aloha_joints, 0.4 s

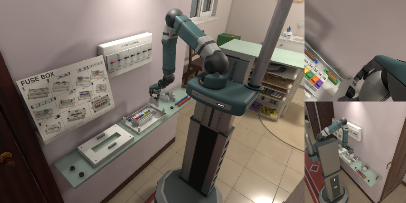R joints 99 56 129 -44 -9, -10 -421 170, -9 -2 -100, -2 -100 3, 25, tips 15 18 124, 15 72 125, 6 44 63. Torso joints 888. Base. Camera 906 347 936, -63 -54 -56, -66 75 3
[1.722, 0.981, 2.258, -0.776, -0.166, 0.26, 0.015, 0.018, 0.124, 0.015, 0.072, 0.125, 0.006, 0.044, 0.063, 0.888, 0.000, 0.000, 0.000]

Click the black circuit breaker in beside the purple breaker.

[1.721, 0.980, 2.259, -0.776, -0.164, 0.10, 0.017, 0.042, 0.118, 0.018, 0.050, 0.119, 0.006, 0.044, 0.063, 0.888, 0.015, 0.000, 0.000]
